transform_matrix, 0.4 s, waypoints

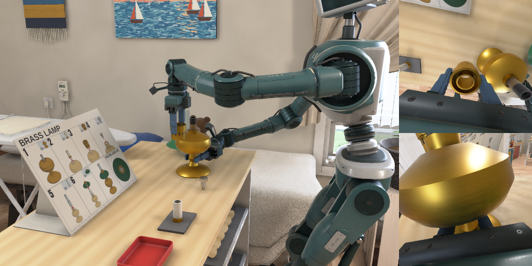R 556 9 58, 45 87 -17, 89 -46 0, 38. L 568 132 211, 0 0 -100, -6 -100 0, 57. Base. Camera 117 1373 566, 28 -92 -27, -96 -29 0
right matrix: 0.077 0.888 0.453 0.556 0.155 -0.460 0.875 0.009 0.985 0.003 -0.173 0.058; gripper: 0.038
left matrix: 0.998 -0.064 0.004 0.568 -0.064 -0.998 -0.002 0.132 0.004 0.002 -1.000 0.211; gripper: 0.057
base: 0.000 0.000 0.000

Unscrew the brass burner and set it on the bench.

right matrix: 0.078 0.888 0.453 0.556 0.155 -0.460 0.874 0.009 0.985 0.002 -0.174 0.058; gripper: 0.028
left matrix: 0.948 -0.318 0.008 0.573 -0.318 -0.948 -0.003 0.166 0.008 0.000 -1.000 0.096; gripper: 0.048
